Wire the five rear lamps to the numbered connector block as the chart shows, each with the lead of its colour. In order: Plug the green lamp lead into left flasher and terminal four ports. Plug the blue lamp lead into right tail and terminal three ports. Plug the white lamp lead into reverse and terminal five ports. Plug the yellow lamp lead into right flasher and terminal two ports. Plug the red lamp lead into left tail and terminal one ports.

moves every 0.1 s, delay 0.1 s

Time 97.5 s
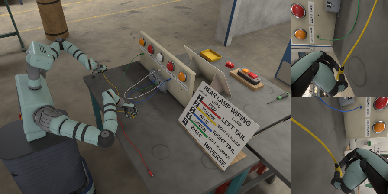C540 R480750506534582454583497555002t515528590i516548591m505537555e449721439 L416750628478582553410504456002t515472590i515452591m506463554e345694636

R494488511500473500500i500496498 L505489490499528498500t500495498i501505497
R494488513500473500500t500505498i500495498 L507488489499528498500t500494498i501506497
R495487516500473500500t501506497i501494497 L510486486499528498500t500493497i501507496
R495485519500473500500i501493497 L513485484499529497500t501492497i502508496
R495484521500473500500t501508497i502492496 L514484483499529497500t501492496
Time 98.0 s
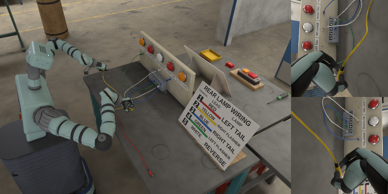C540 R478743515552581474547498588002t515528590i515548591m505538553e447721433 L421743621508583555400506506002t514472590i515452591m506462553e333695639

R495484522500473501500 L514484483499528497500t501491496i501509495
R494484522500473501500t501510496i502491495 L514484484499528497500i501509495
R494483523500472500500 L514484483499529498500
R495483522500472500500e505506514 L515484483499529498500
R495483522500473500500 L516483484499528497500
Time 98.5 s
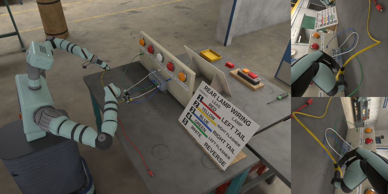C540 R475735528558581502497500600001t515529590i517548592m505538553e448720435 L431735611538583541418510556002t514471590i516452591m506462553e329694639

R496483522500474500500 L516483484499527497500
R496486518500478500500 L513486487499523498500
R496490512500484500500 L509490490499517498500e515507499
R497494506500491500500 L504493494499510498500e509503499
R499496501 Le503502500
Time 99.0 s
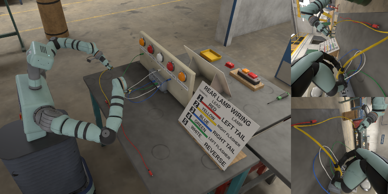C540 R473728539551582526455500589001t514529590i518548592m505538553e450721444 L439728603555581519451513586001t513471590i517452591m506462553e336695638

R499498499501500500500t502506498i499493497 Lt502494498i499506497
Rt501503499i498495498 Lt502497499i499504498
hold
Rt501504498
Ri501496498 Lm500500501
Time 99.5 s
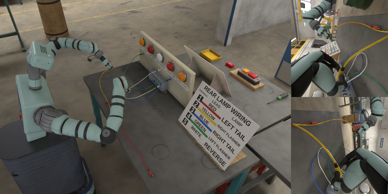C540 R473727540550582528452500588002t515528590i515548592m505538553e451721444 L439727603556581517453514587002t514472590i516452592m506462553e336695638

hold
L498499498
hold
hold
hold
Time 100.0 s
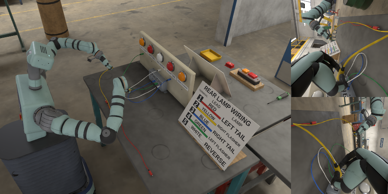C540 R473727540550582528453500588002t515528590i516548592m505538553e451721444 L439727602556581517453514587003t515472590i516452592m506462554e336695638

B502499500
B510495500
B522489500
B534483500
B543479500
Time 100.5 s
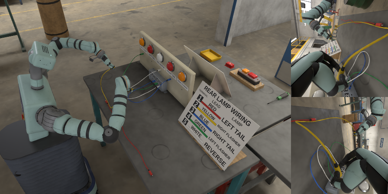C540 R479726540551581528453500588002t515528590i516548592m505538553e456721445 L445727603557581517453515587003t515472590i516452592m506462554e341695639

R504501499 B550476500
B553474501
B553473501
B551475500
B546478500
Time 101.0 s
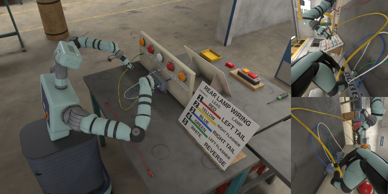C540 R512727542550582528452500588002t515528590i516548592m505538553e486721446 L478728604556581517453514587003t515472590i516452592m506462554e371695640

L498498500 B537482500
L497498500500500500500 B527487500
B514493500
hold
hold
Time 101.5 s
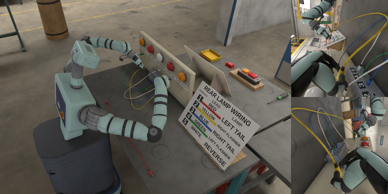C540 R529728542550582528452499588002t515528590i516548592m505538553e506721446 L495728605556581517453514587003t515472590i516452592m506462554e390695641

hold
hold
hold
hold
hold
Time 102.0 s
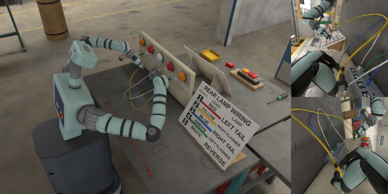C540 R528727542550582528452500588002t515528590i516548592m505538553e506721447 L494728605556581517453514587003t515472590i516452592m506462554e391695640

hold
hold
hold
hold
R506503502 L501510501
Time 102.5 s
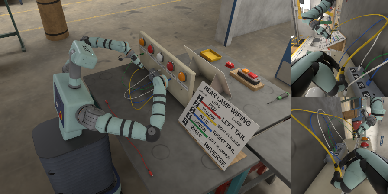C540 R528727542550582528452500588002t515528590i516548592m505538553e506721447 L494727605556581517453514587003t515472590i516452592m506462554e391695640

R513508505 L502521503
R519512509 L503531505
R523514511i501495497m500500501 L504538506
R525514511t500506498i501494496 L506540507
R525513511i501493496 L509539508
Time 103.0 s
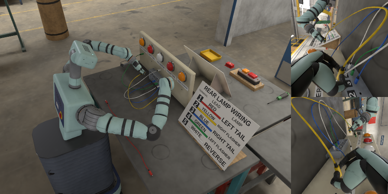C540 R538734547550582528452499588002t515528590i516548592m505538553e506725452 L496743608556581517453514587003t515472590i516452592m506462554e392702641

R525512512t500508497i501492496m500500499 L513536509t500495498e515523498
R525511512t501509496i502492495 L517532511t501494497i501506497e518523496
R521508510i502491494 L517524510t501493497i501507497m500500499
R514504507 L514514508t501492497i501508496
R506501503t501509496 L508505504t501491496
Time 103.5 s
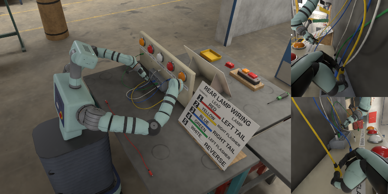C540 R551740553550582528452499588002t515528590i516548592m505538552e507728462 L505761613556581516453514587003t515472590i515452592m506462553e400714640

Rt500508496i501492495 Lt501490496i502509495
Rt500505498i501495497 Lt500493497i501507497
R499498499t500504498 Lt500495498i501505498
Rm500500501
hold
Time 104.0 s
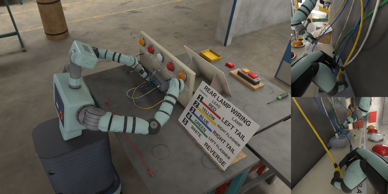C540 R552741554550582528452500588002t515528590i516548592m505538552e507728464 L506762614556581517453514587002t514472591i515452592m506462553e401716640

Lm500500501
L500498499
hold
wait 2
R502498502 L502497502
R506497504 L505497504
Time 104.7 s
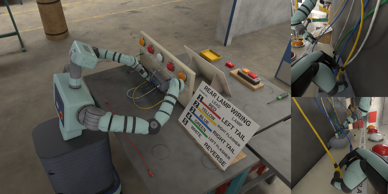C540 R553741554550582528452500588002t515528590i516548592m505538553e507728464 L507762614556581517453514587002t514472591i515452592m506462554e402716639

R506497504 L506498503
R504498502 L505498502
R502497500 L502496502
R501495499 L500495501
R500495499t500505498 L500495501t500493497i501506496
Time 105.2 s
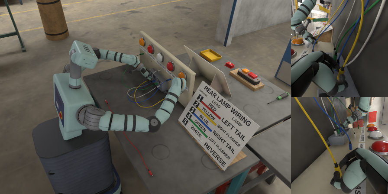C540 R555740555550582528452500588003t515527590i516548591m505538553e507727468 L509761616556581517453514587003t515472591i515452592m506462554e404717639

Rt500506497 Li501507496m500500499
Rt500507497i501493497 L500498500t501491496i502508495
Rt500508496i501493496 Li502509495
Rt501511495i502490494 Lt501488494i502512493
R501499500500499500500t501516491i503485490 L500498500500501500500t501485492i502514491
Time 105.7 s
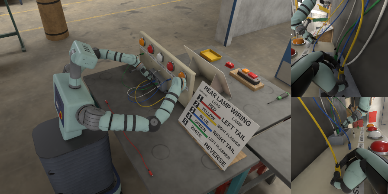C540 R555739555550582528452500588003t515527590i516548592m505538553e507726468 L509761616556581517453514587002t515472591i517452592m506462553e404717639

R501499500500498500500t501518490i503484489 L501498501500502500500t501483490i502516489
R502499500500495500500t501518490 L502499502500504500500t502482489i503517488
R504499501500493500500m500500499 L503500503501507500500
R505500502500493500500 L505500504501508500500
R506500502500493500500 L505500504500507500500
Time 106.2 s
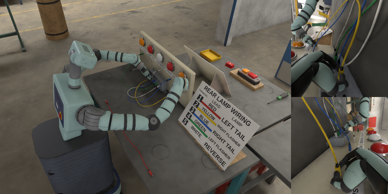C540 R556739555548582532445500584002t516528591i516548592m505538553e507726470 L510761616557581513461513591002t516472591i515452592m506462553e405720638

R507500502500495500500 L505500505499505500500
R507501503500497500500 L506500505500503500500
R507501503 L506501505
R507501502 L506501506
R507501502 L506501506
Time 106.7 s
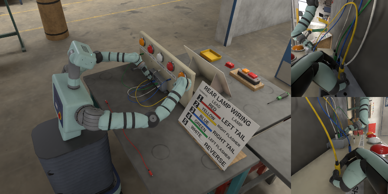C540 R557739556546582535439500580002t518529590i516548592m505538552e507724474 L511761617558581508467514594001t519471590i515452591m506462553e409723636

L505501505
hold
L503500505
hold
hold
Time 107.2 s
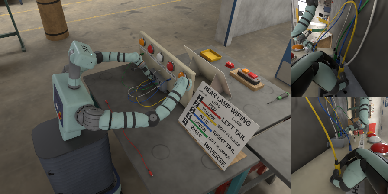C540 R558740557546582535440500580001t519529590i516548592m505538552e507724475 L512761618558581508468514594001t519470590i515451592m506462553e409723636

R499499499 L500499501
R497499498t499513493i503487492 L498499498t499484491i504517489
R497499498t500505498i501495498 L498499497t499488494i503512493m500501502
Rt501500500i501500500 L498498498t497497498i501503497m500502506
Rt500498500i500501500 Lt496504501i499496500m500501506
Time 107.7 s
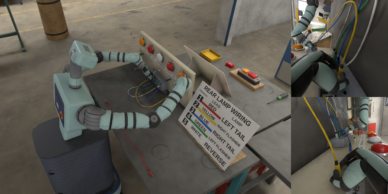C540 R558740556546582535440500580001t518529591i515548592m505538552e507725473 L512761617558581509467513593000t519470590i515452592m506463554e408722636

R498498499t500498500i500502500 Lt496505501i499494500m500501507
Rt500497499i499502499 Lt496505501m500500502
Rt501497500i500503499 Lt498503500m500500502
Lt500501500m500499502
R498496498t499500500i500502500m500499504 L498496498t501499500
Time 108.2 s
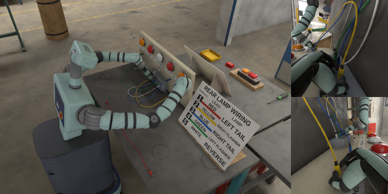C540 R558740556546582535440500580006t518526590i515551592m505538552e507725473 L512761617558581509467514593008t514476591i515446591m506464560e408722636

R492484494t497500500m500498506 L492484496e496490503
R486472489500501500500m500499507 L485470494500499500500t500499500i500501500e487480507
R480473482500508500500t497500500m500500505 L475465493500492500500e477471510
R477479475500517500500m500500504 L468465494500484501500
R474484469500523500500 L460464495500478502500
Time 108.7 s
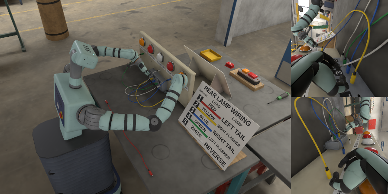C540 R552730550549582530447500585007t515525590i515553591m505536560e508722465 L504749615557581514459513590008t515475591i515446592m506463562e401713640

R472488465501526501500t499497500i499503500 L455464495500475502500t500503500i500497500
R474492463501526501500t499496500i499505500 L457468498500474502500t500504500i500496500
R479496464501526501500 L462475503500473503500
R487501469501527501500 L472486509501472503500
R495504474500528500500 L482495514501472502500
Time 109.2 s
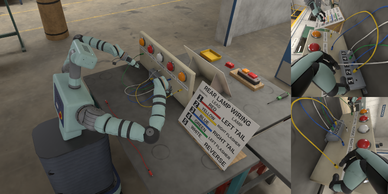C540 R539726531558581505494498600013t514522590i514558592m505536562e504717441 L481733616541583539421511560013t514478591i515443592m506463562e379692641

R499507476500527500500 L487500517501472502500
R499507475500527501500 L487502518501472503500
R499507473500527501500 L486502519501472503500
R499507473500527500500 L486501519501472502500
R499507474500528500500 L486501519502472502500
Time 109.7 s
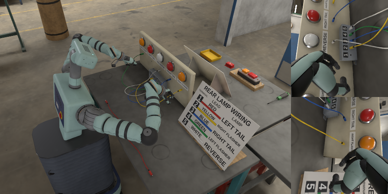C540 R539731516552582476544498590013t514521590i514558592m505536562e502711434 L473734626513584553401507512013t515479591i515443592m506463562e378690640

R499507474500528500500 L486502519502472503500
R500507474500527500500 L487502520501472503500
R500507474500526500500 L487502520501472503500
R499506479500522500500 L489501515502478503500e516493496
R499504485500516500500 L492501511502484502500e513496497
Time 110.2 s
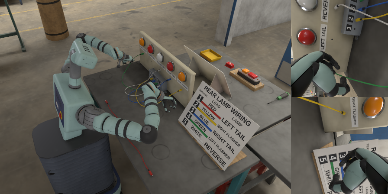C540 R538735501535582454582497557013t514521590i514558592m505536562e501707433 L465736636482583553408504462013t515479591i515443592m506463562e385688640

R499501492500508500500 L495500506501491501500e508500499
hold
hold
hold
B498498500
B492494500
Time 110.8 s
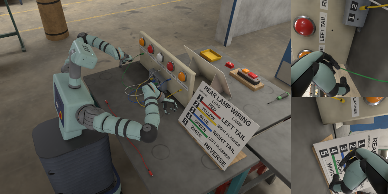C540 R538736498530582451588497548013t514521590i514558592m505536562e501706433 L463737639475582552412503452013t515479591i515443592m506463562e387687639

L499497498 B484487500
B476480500
B468474499
B461469499
B456465500
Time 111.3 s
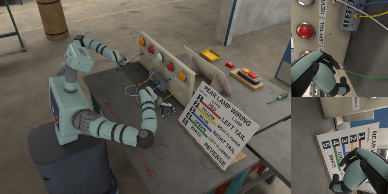C540 R533736486530582451588497548013t514521590i514558592m505536562e496706420 L458737627475582551412503452013t515479591i515443592m506463562e382687626

B452462500
B450460499
B449459499
B449459499
B451461499
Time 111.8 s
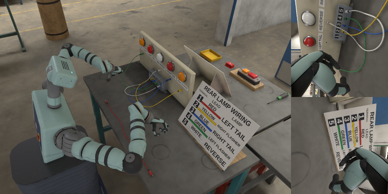C540 R520736454530582451588497548013t514521590i514558592m505536562e483706390 L445736595475582552412503453013t515479591i515443592m506463562e369687595

B455464500
B461468500
B467473499
B474479499
B481486500
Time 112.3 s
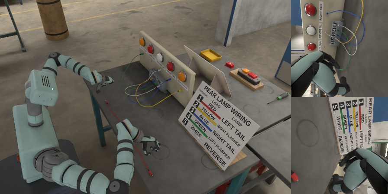C540 R508736425530582451588496547013t514521590i514558592m505536562e471706362 L434736566475582552412503453013t515479591i515443592m506463562e359687568

R499498502 B490492500
hold
hold
hold
hold
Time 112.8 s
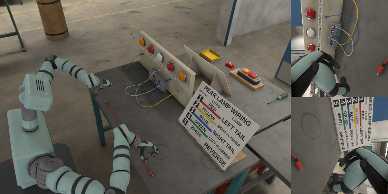C540 R506737420529582451588497547013t514521590i514558592m505536562e468706356 L432737561475582552412503453013t515479591i515443592m506463562e356687561

hold
hold
hold
hold
R499522501 L499522501
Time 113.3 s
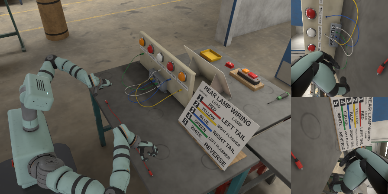C540 R505736419530582451588497547013t514521590i514558592m505536562e468706355 L431736561476582552412503453013t515479591i515443592m506463562e356687561

R497544502 L497545501
R497552502 L497553501
R497549502 L497548500
R497529501500500500500 L497529499
R498508500 L498508499500500500500
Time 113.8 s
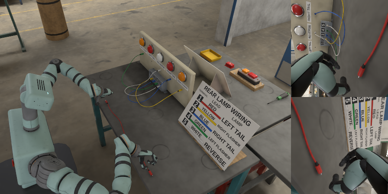C540 R505758421529582451588497547013t514521590i514558592m505536562e469717356 L431758562475582552412503453013t515479591i515443592m506463562e360696563

L498499499
hold
hold
hold
R500504499 L500504500
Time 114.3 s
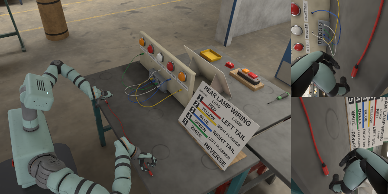C540 R505760421529582451588497547013t514521590i514558592m505536562e469718357 L430760562475582552412503453013t515479591i515443592m506463562e360698563

R501510498500501500500 L500511499
R503516498 L500516499500499500500
R503519498500501500500t500503500i500497500 L499519499t500497500i500503500
R501516499t501505500i501495500 L499516499t500495500i500505500
R500511499 L499511500i500505500
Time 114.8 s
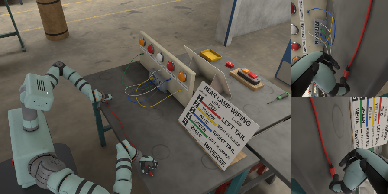C540 R506767420528582450589497546013t514522590i514558592m505536562e469722357 L431767561474582551412503452013t515478591i515443592m506463562e362701564

R499505499i501495500 L499505500i500505500
Ri501495500 Li501505500
Ri500495500 Lt501499500
Rt500501501i500496501 L499502500t501498500i500505500e503498499
Rt500502501i500496501
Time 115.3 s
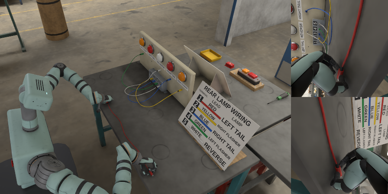C540 R506770420529582450589496546005t514526590i515551591m505536562e468724357 L431770561475582552412504452005t513473590i515449591m506463562e363703564

Rt501503501i501496501 Lt501497501i500504501
Rt501499500i500499500 Lt501500500i500501500
Rt502502498i501497498 Lt502496498i501504498m500500498
Rt502506496i501493496m500500498 Lt502493496i502508496m500500497
Rt502508496i502491496m500500497
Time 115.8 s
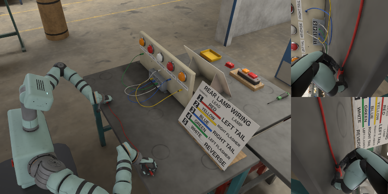C540 R507770420529582450589496546002t514527590i515549591m506536562e468724357 L431770561475582552412503452002t514472590i515451591m506463561e363702563

Ri501492497 Lt501493497i501509497m500500497
R498499500m500500497 L499500498
R496486504t501508497m500500497 L501486495t501492497m500500497
R494468511i502491496 L505469490i502508496
R491453522t501505498i501494497m500500497 L512455481t501493497i501507496m500500497
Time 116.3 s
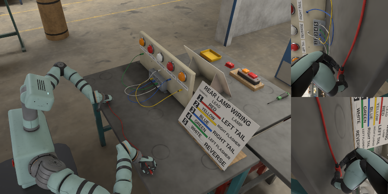C540 R506766422528582450589497546002t514528590i515548591m506536557e469723357 L432766560475582551412503452002t514472590i515452592m506463557e363701563

R488450529500498500500i501495498 L518451474500502500500t501494497i501506496
R490464525498489500500i501495497m500500498 L516463477500511500500t501493497i501507496m500500498
R493480517496479501500i501495498m500501498 L510479484500521501500t501494498i501506497m500500498
R494488512496474502500t500504499i500496498 L507488487500526501500t501493497i501507496m500499498
R494489512496473501500i500495498 L506489488500527500500t501492496
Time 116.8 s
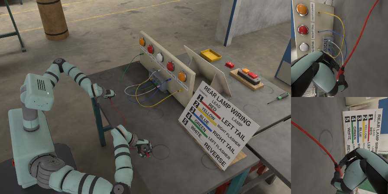C540 R502748434538581455577500564002t515528590i516548591m506537554e472716365 L440748550486582556404502472002t514472590i515452591m506463554e365693561

R493487516496473501500t500506498i501494497m500501499 L509487486500528500500i501508495
R492486519496473501500t501507497 L513486483500528500500t501491496i502509495e489497502
R492485522496472502500t501508497i501493496 L515485480500528500500
R492484523496472502500t501508496i501492495 L515484479500528500500
R492484523496473502500i502492495 L516484479500528500500
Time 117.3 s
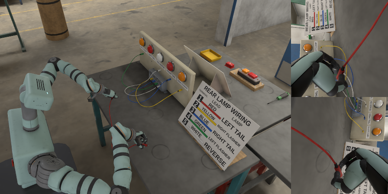C540 R499741444554579471539508592002t514528590i515548592m506538553e471716362 L447742542512581557402501519002t514472590i516452591m506462553e358692563

R492484524496472502500t501510496i502491495 L516484480500529500500
R493483524497472501500 L516483480499529500500
R493483523497473501500 L516483480499528500500
R493483523496473501500 L517483480500528500500
R493484523496473501500 L516483481500527500500
